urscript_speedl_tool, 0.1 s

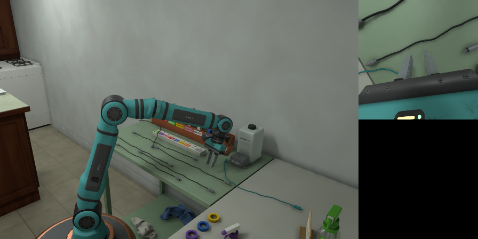R 172 770 1299, -26 94 -20, -59 1 81, 27. Base. Camera 816, 0 37 93, 100 -1 0

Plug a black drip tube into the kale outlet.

speedl(in_tool([0.095, 0.213, 0.017, -0.34, 0.14, 0.90]), a=5)
rq_move(192)
set_base([0.000, 0.000, 0.00])
